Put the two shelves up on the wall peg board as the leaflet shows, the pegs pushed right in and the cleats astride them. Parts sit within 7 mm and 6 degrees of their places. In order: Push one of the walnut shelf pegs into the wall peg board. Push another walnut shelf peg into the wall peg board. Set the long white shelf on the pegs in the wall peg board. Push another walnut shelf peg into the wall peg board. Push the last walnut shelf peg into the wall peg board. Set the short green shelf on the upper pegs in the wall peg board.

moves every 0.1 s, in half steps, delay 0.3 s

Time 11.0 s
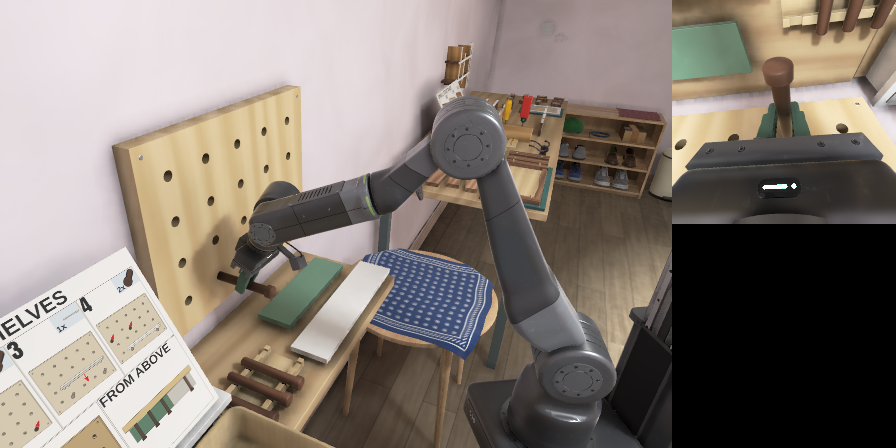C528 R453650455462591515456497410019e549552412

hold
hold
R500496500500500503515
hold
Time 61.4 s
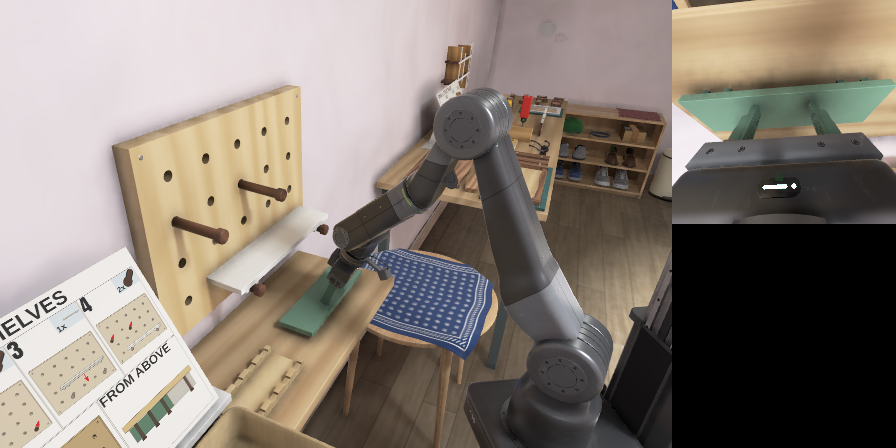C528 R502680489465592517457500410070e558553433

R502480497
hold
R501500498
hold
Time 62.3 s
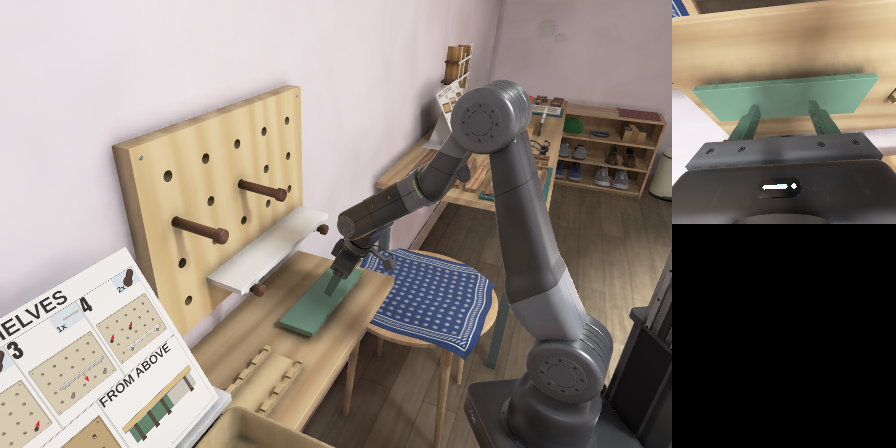C528 R504672488465592517457500410070e563549429

R496500502486544499500
R496500502486548499500
R496498502486548502500
R494498501486548502500
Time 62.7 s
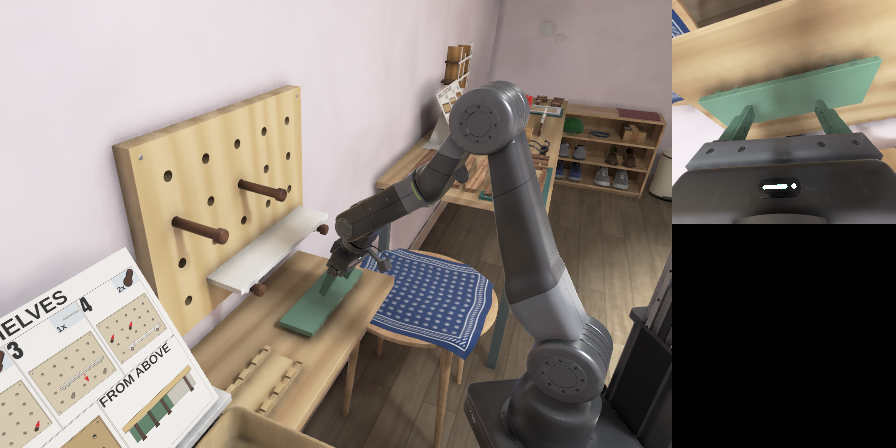C528 R503672489468593518440495420099e562549429

R496498499486548499500
R497500500486548499500
R496500502484548501500
R496500502484548501500
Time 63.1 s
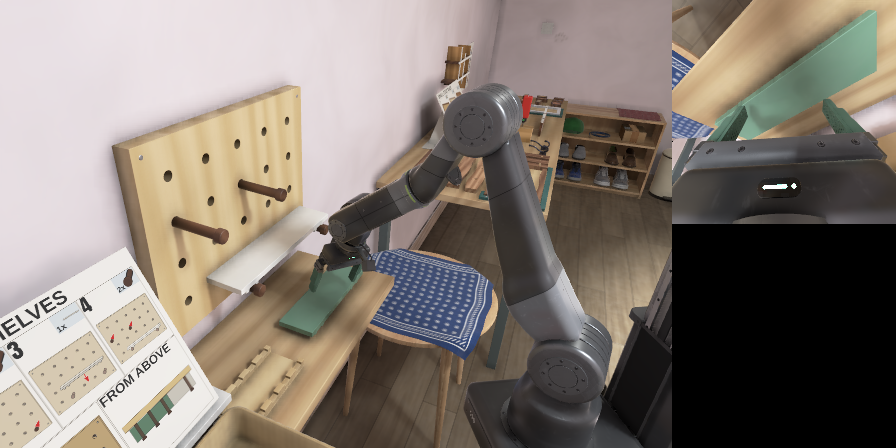C528 R502672489474595518416487448110e560551430

R494498501484548501500
R496498499484548501500
R496498499487548501500
R496498499487548501500
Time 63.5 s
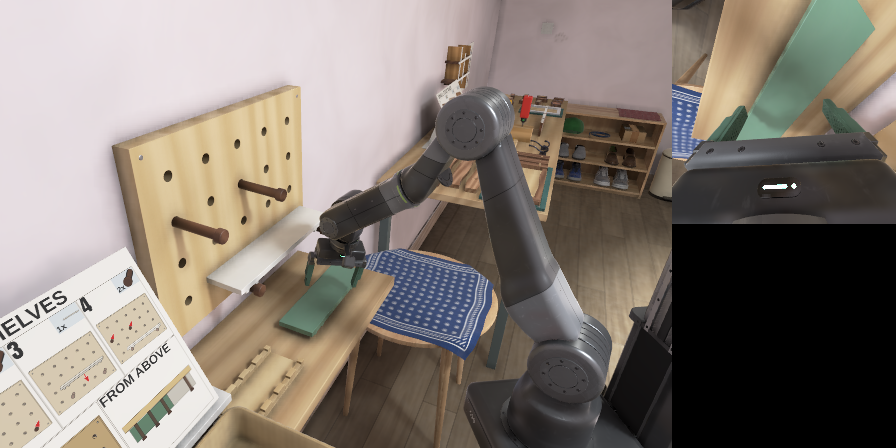C528 R501673490480597515403482484110e557552431

R494498501486546499500
R497498500487538501500
R498500499492526501500
R500498500496514502500
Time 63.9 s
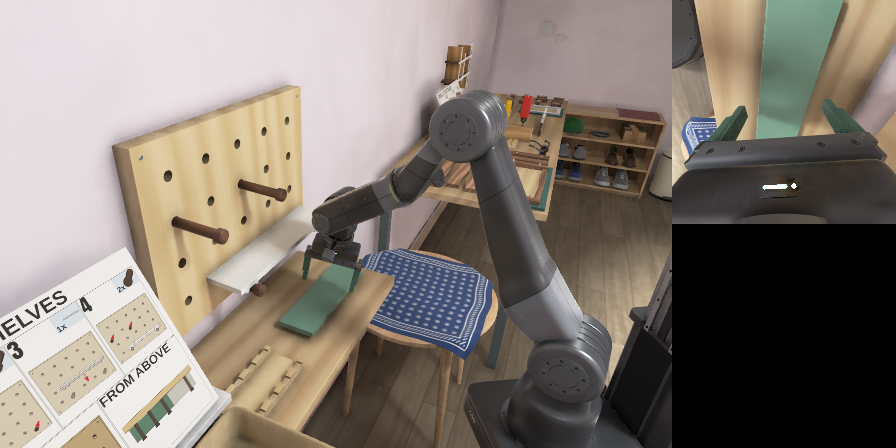C528 R499673490484598511404482523110e555554432

hold
R501498498500500500500
hold
R501502498
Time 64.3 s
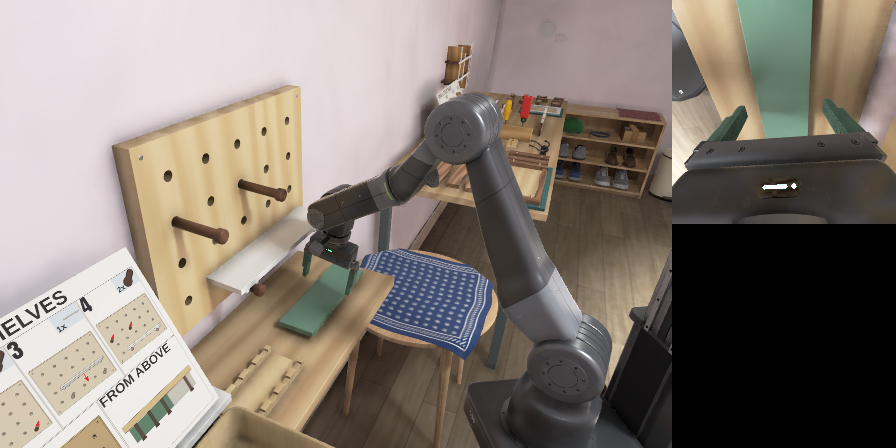C528 R498673491486599507412484544110e554555434

R501516498
R500532500
R497538500
R497536500
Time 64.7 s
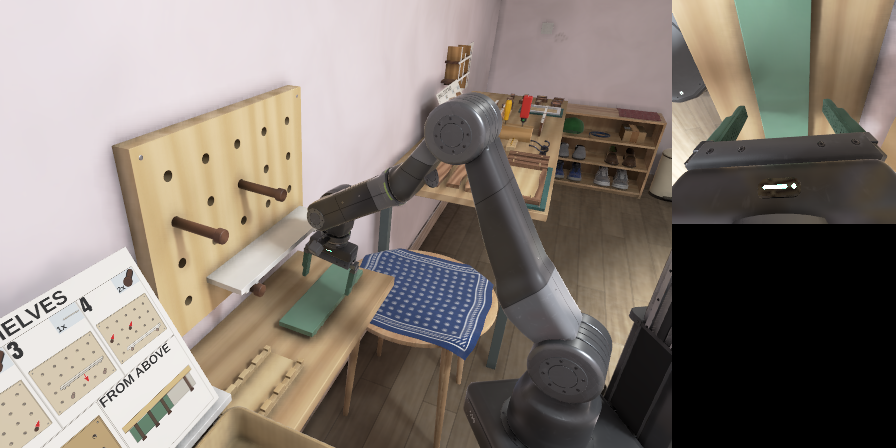C528 R498673491486599507412484544110e554555434

R497530500
R498526499
R498514499
hold
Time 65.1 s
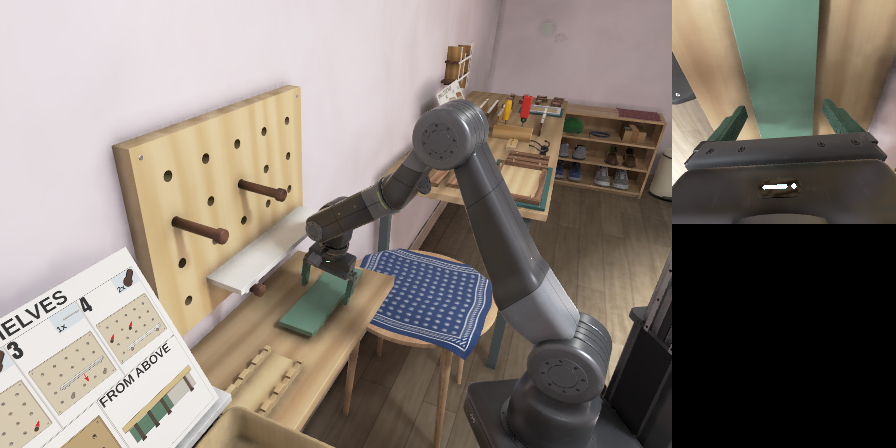C528 R498682491486599507412484544110e550559436

hold
R503498500500500500460
R503498500500500500460
R501498498500500500460
hold
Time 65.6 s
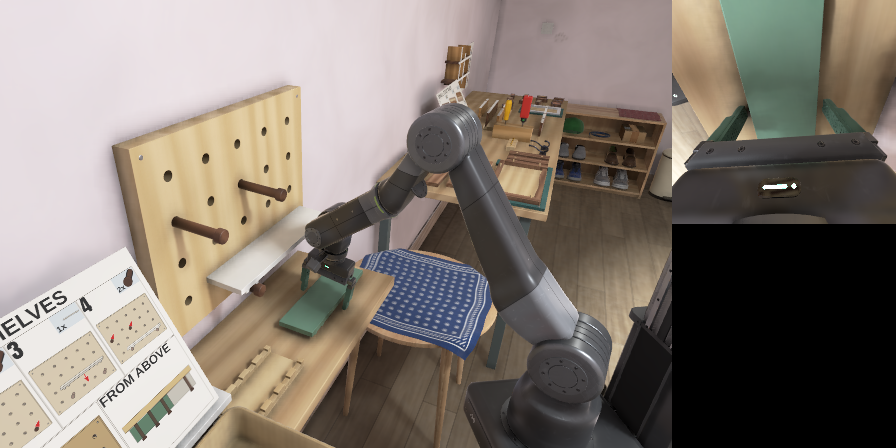C528 R497685491486599507412484544110e548560438

R501498498500500500460
R503498500500500500490
R504494498500500500490
R505474496500500500490
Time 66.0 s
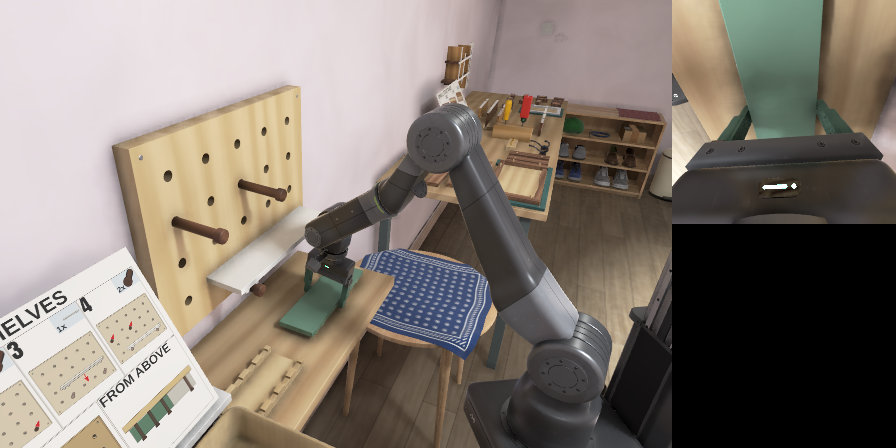C528 R497685491486599507412484544091e548560438

R505450494
R510430483
R515418469
R518414454
R517416443500500497500
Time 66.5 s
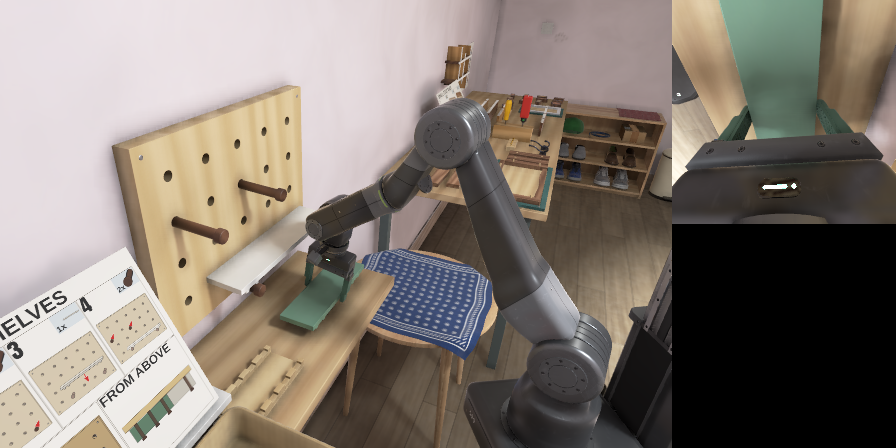C528 R498678490486599507412485544091e551558436

R511414441
R503410445
R495408449498500499500
R487406453
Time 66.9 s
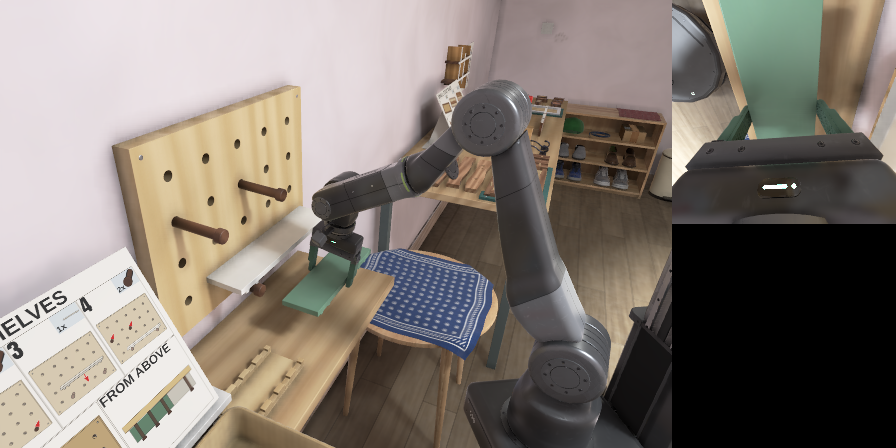C528 R501659480487599507412485544091e562548425

R484404457498498499500
R483404458
R482404457498500499500
R482406457
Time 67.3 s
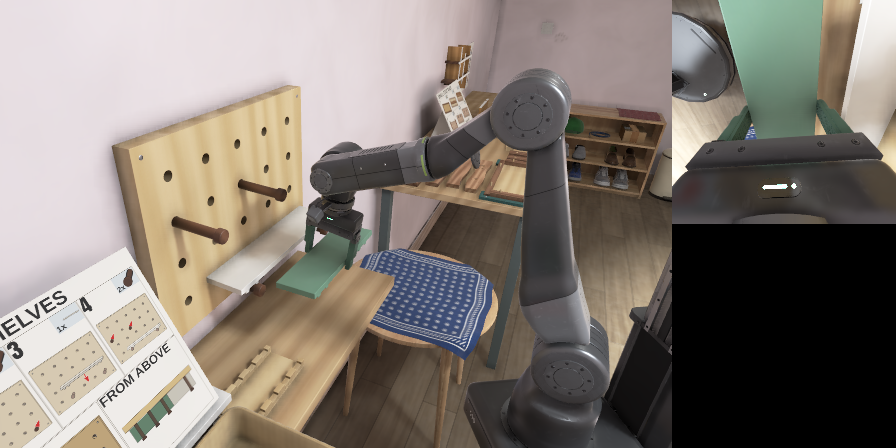C528 R499639469488599507411486544091e572542415

R483406458500500497500
R482406457
R476406458
R468410462498498499500
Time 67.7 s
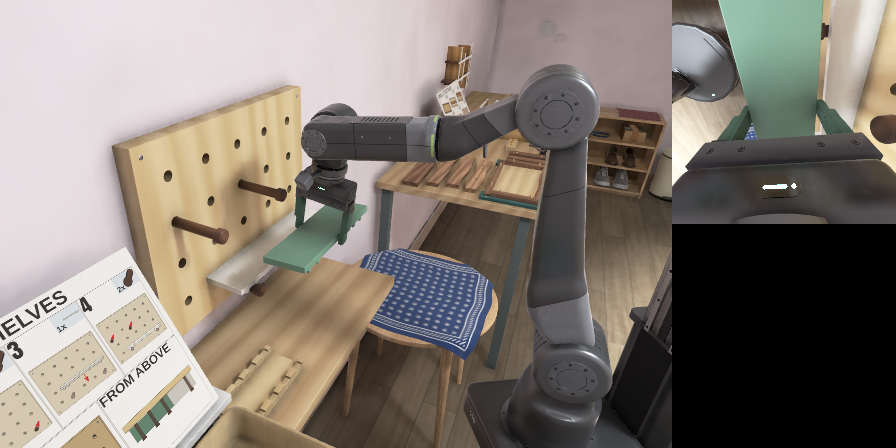C528 R495618460489599506411487544091e578540410

R448424470
R426442476498500499500
R411466487
R405488498498500499500
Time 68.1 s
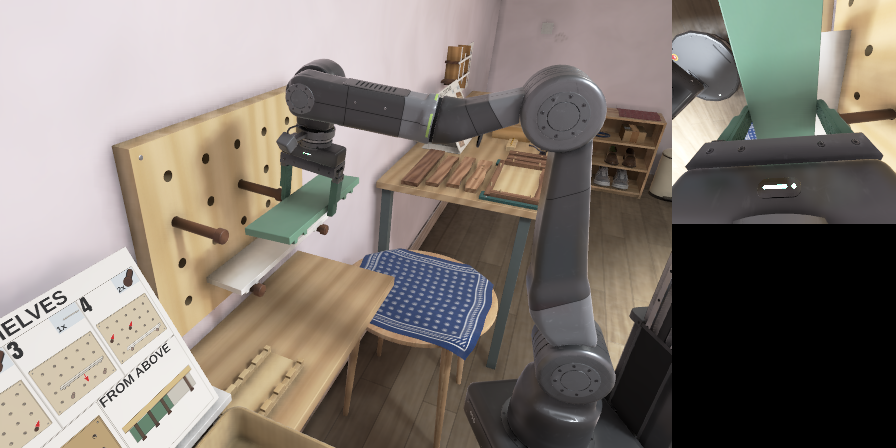C528 R488598452490599505411489543091e578540407

R411502507
R423510511
R445512512
R463512510
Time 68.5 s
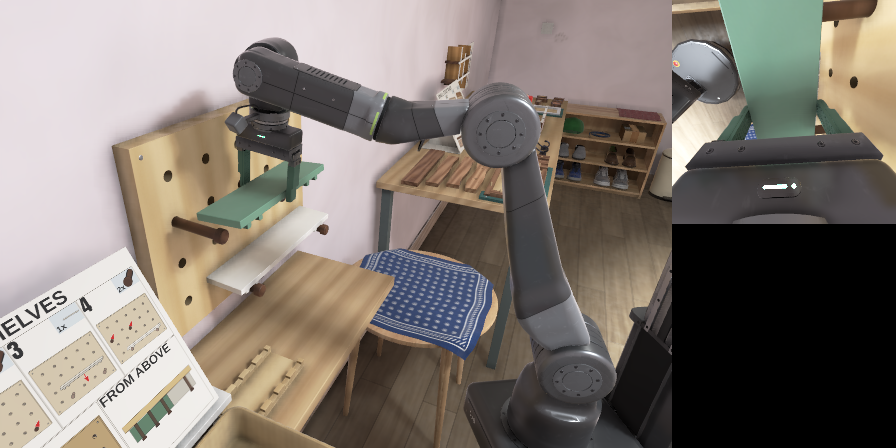C528 R468592450492600504411491544091e559547410

R483506507
hold
hold
hold
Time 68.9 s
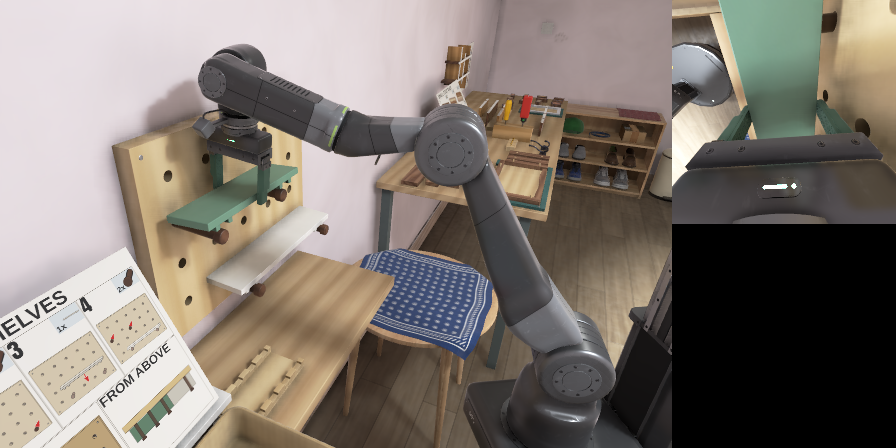C528 R456596453492600504411491544091e544556414

R504508498
R504516498
R504516498
R504512498
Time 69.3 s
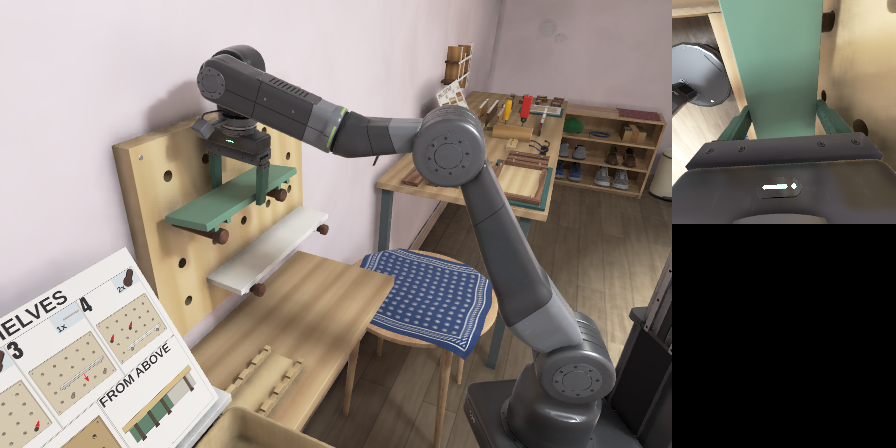C528 R456597453491600504411490544091e545555414

R503506500
R501500498
hold
hold
